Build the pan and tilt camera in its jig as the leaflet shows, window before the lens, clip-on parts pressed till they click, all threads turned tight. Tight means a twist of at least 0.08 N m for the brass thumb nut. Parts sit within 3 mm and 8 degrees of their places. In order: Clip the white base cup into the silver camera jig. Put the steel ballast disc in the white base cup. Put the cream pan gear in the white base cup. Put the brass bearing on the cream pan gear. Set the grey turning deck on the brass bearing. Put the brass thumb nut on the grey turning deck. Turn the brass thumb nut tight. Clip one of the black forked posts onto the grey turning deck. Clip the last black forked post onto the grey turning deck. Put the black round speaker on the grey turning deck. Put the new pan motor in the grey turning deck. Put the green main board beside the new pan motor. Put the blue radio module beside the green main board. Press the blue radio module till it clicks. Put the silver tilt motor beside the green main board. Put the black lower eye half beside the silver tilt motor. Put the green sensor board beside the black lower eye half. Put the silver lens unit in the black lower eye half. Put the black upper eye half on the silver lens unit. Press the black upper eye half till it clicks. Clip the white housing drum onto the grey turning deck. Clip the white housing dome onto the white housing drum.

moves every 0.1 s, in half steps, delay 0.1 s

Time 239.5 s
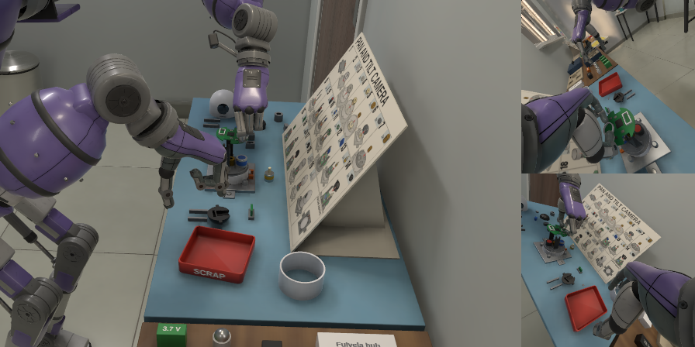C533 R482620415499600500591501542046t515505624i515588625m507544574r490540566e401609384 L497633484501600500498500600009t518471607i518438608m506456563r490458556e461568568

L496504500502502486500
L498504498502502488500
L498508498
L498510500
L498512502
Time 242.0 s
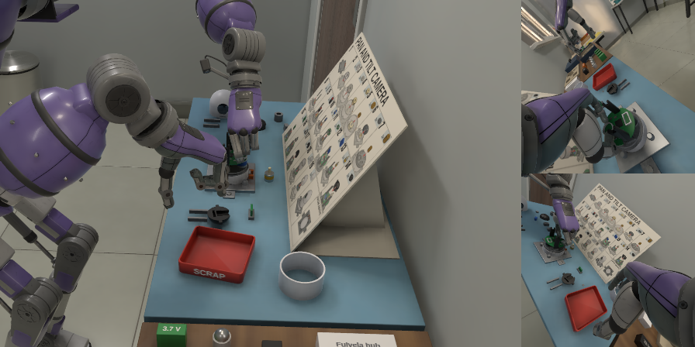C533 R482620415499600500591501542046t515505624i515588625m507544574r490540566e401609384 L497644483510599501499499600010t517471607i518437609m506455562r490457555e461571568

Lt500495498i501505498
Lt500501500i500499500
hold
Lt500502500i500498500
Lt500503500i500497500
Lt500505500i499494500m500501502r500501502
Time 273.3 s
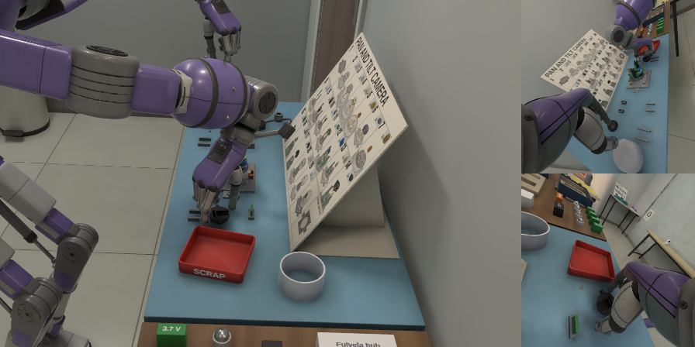C533 R489653448500600500438500421037t515511624i515582625m506544575r490540566e447582429 L481620551500600501429500570014t515474624i516432626m506457574r490460566e409573618

hold
Rt500505500i500495500
Rt500504500i500495500
Rt500504500i500495500
Rt500504500i500495500
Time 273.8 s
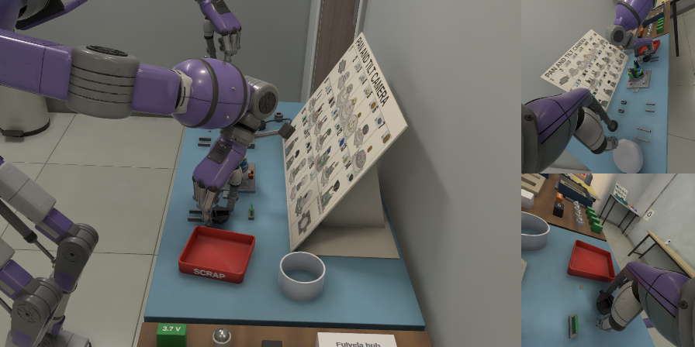C533 R489653448500600500438500421027t515517624i515575626m506544575r490540566e447582429 L481620551500600501429500570014t515474624i516432626m506457574r490460566e409573618

Rt500504500i500495500
Rt500501500i500498500
Rt501506499i501493499m500500498r500500499
Rt501511498i501489498m500500497r500500497
Rt501513497i501487497m500500497
Rt501514498i501486497m500500497r500500497
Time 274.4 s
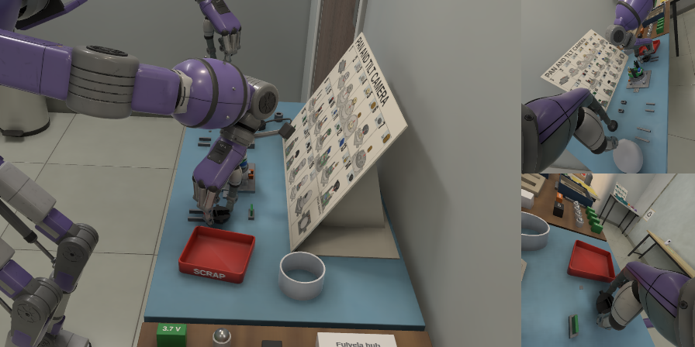C533 R489653448500600500438500421023t515520624i515572626m506544573r490540564e447582429 L481620551500600501429500570014t515474624i516432626m506457574r490460566e409573618

Rm500500497r500500497
Rt501514498m500500497
Rm500500497r500500497
R500492500
R500480500m500500497r500501497
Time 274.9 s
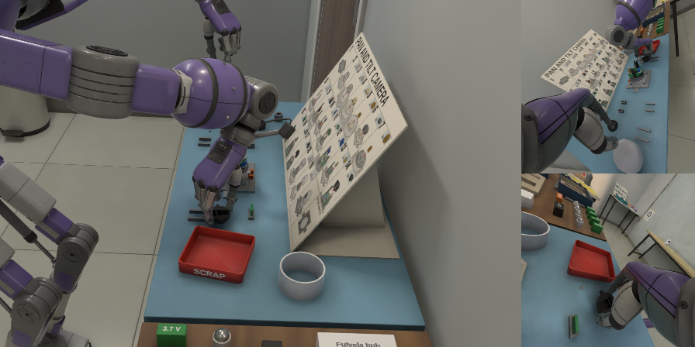C533 R489653448500600500438500421022t515520625i515571625m506544568r490540560e447582429 L481620551500600501429500570014t515474624i516432626m506457574r490460566e409573618

R500464502500498500500
R500450506500490500500t500514497m500500497r500501498e502454498
R500446510500480502500e500446498
R500454514500470502500e498452498
R500468516500464502500m500501499r500502499e496466496
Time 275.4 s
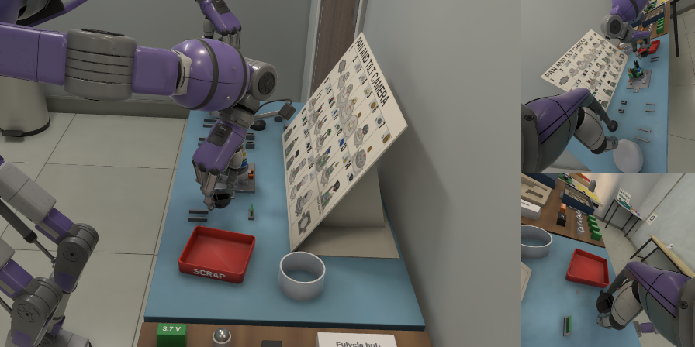C533 R489644449500600500444500417022t515520624i515571625m506544564r490542556e447574428 L481620551500600501429500570014t515474624i516432626m506457574r490460566e409573618

R502472516500462500500
R500478516500462500500
R500478518500460500500
R500478518500460500500
R502478518500462500500
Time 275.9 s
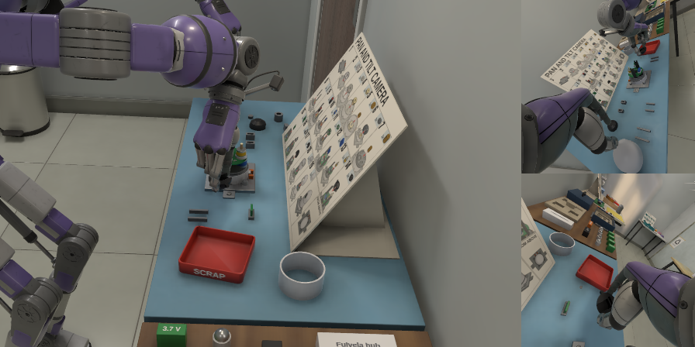C533 R489637454500600500475500403023t514520624i515571625m506545563r490544555e447567427 L481620551500600501429500570014t515474624i516432626m506457574r490460566e409573618

R502478518500462500500
R502476516500462500500
R500478516500462500500e492474490
R500478518502462500500e492474490
R500480518500462500500e492474492
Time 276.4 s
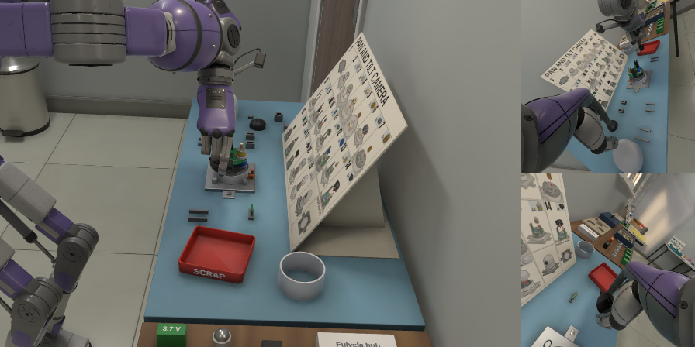C533 R489630458500600500513500401023t514520624i515571625m506545563r490544555e445560425 L481620551500600501429499570014t515474624i516432626m506457574r490460566e409573618

R502484518500462500500
R502488516500460500500
R500490516500462500500
R500492516500462500500
R500496518500462500500
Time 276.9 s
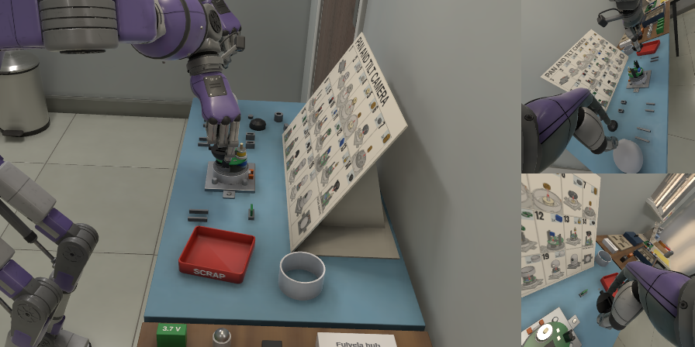C533 R489627462500600500543500410023t514520624i515571625m506545563r490544555e443556423 L481620551500600501429500570014t515474624i516432626m506457574r490460566e409573618

R500498518502462500500
R502498518502462500500
R502498516500462500500
R500500518500460500500
R500500516500462500500
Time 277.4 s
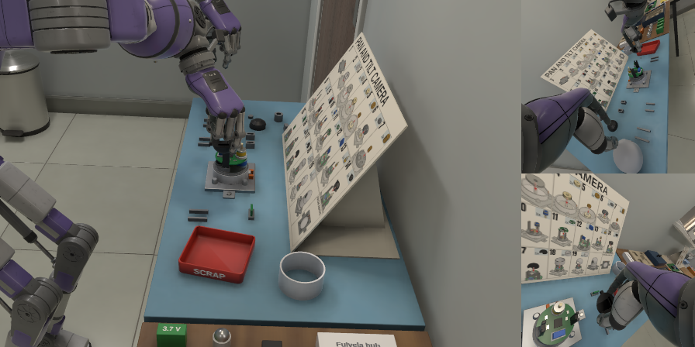C533 R489626467500600500571500430023t514520624i515571625m506545563r490544555e442555419 L481620551500600501429500570014t515474624i516432626m506457574r490460566e409573618

R500500516500462500500
R502500518500462500500
R502500518502462500500
R500500516502462500500
R500500516500462500500
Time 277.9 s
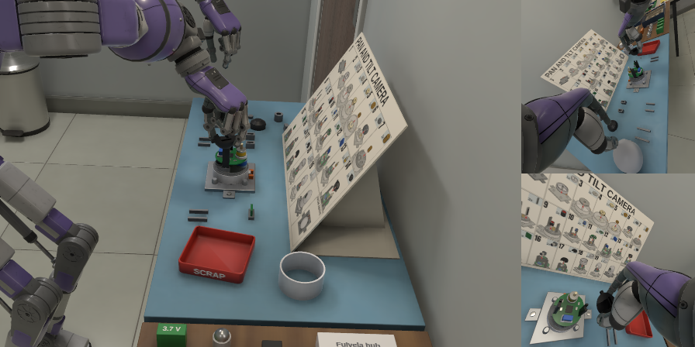C533 R490626472500600500592500461023t514520624i515571625m506545563r490544555e439556414 L481620551500600501429500570014t515474624i516432626m506457574r490460566e409573618

R500500516500462500500e492496488
R502500518500462500500
R502498516502460500500
R500500516502462500500
R500500516500462500500
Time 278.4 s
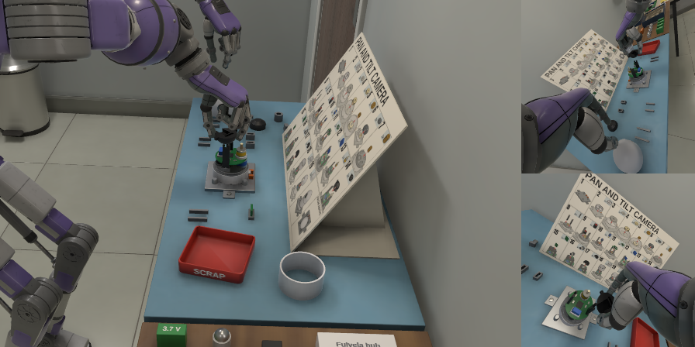C533 R490626476500600499600500495023t514520624i515571625m506545563r490544555e437556410 L481620551500600501429500570014t515474624i516432626m506457574r490460566e409573618

R500500518500460500500
R502500518502460500500e494498492
R502500516502462500500
R502500516500462500500
R500504516500462500500
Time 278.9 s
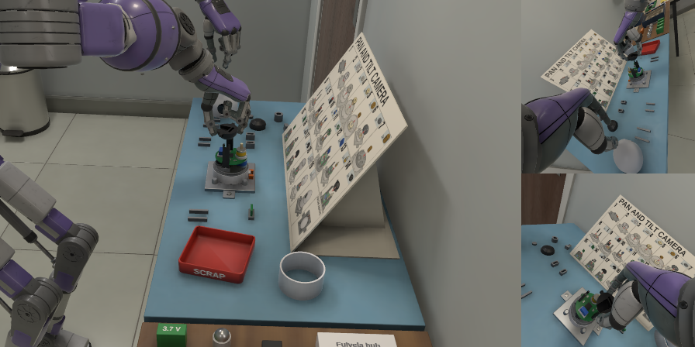C533 R490626481500600500596500527023t514520624i515571625m506545563r490544555e436556408 L481620551500600501429500570014t515474624i516432626m506457574r490460566e409573618

R500506516502466500500
R500506514502470500500
R502510510500478500500
R500516506500486500500
R500520504
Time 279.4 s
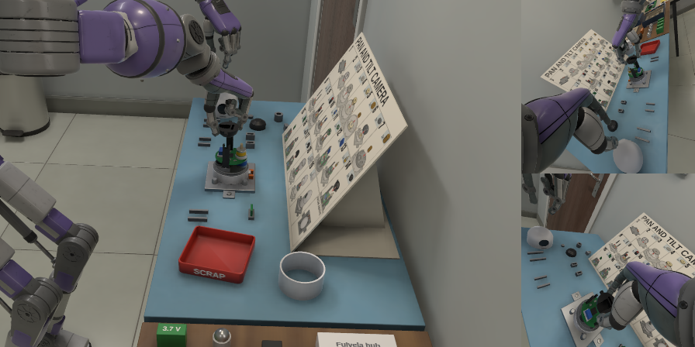C533 R490628484500600500584500554023t514520624i515571625m506545563r490544555e436559407 L481620551500600501429500570014t515474624i516432626m506457574r490460566e409573618

R500518500500498500500t502514497
R500512500
hold
hold
hold
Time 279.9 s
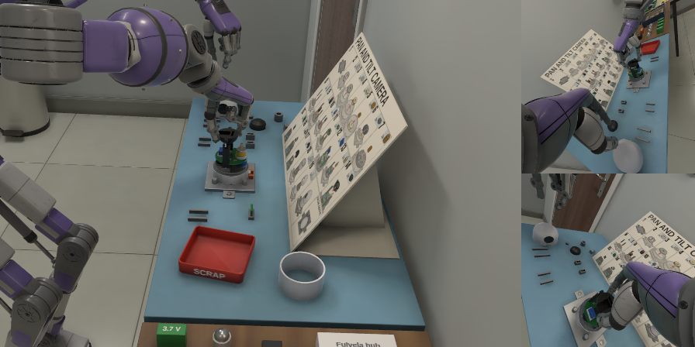C533 R490631485500600500583500555023t515520624i515571625m506545563r490544555e437560407 L481620551500600501429500570014t515474624i516432626m506457574r490460566e409573618

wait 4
R502504500500498502500
R504506500498498502500
R502508500e504496508
R502508500
R500504500
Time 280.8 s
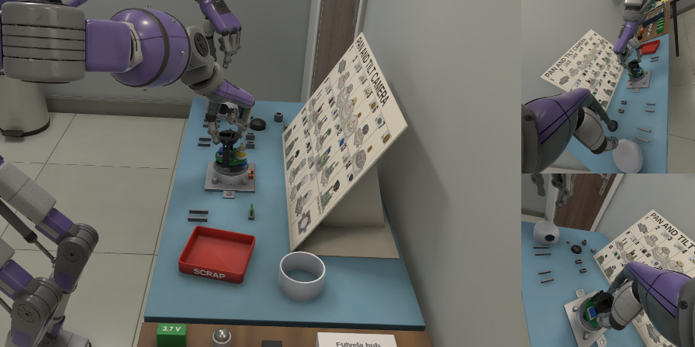C533 R490632485499600499583501556023t515520624i515571625m506545563r490544555e437560408 L481620551500600501429500570014t515474624i516432626m506457574r490460566e409573618

R496504500
hold
R496500500
R498500500
hold
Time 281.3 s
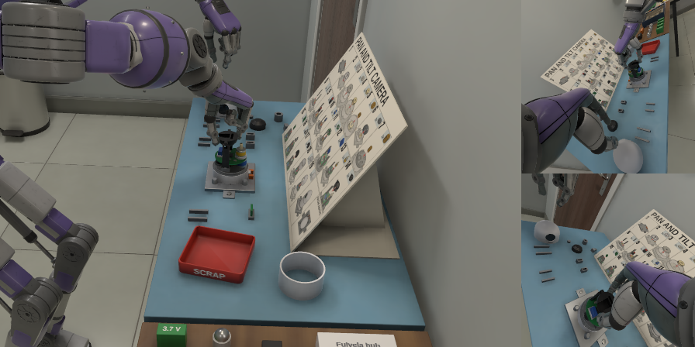C533 R490633485499600499583501556022t515521624i515571625m506545563r490544555e437560408 L481620551500600501429500570014t515474624i516432626m506457574r490460566e409573618

R502502500
R502504500
hold
hold
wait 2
R502502500t500513498
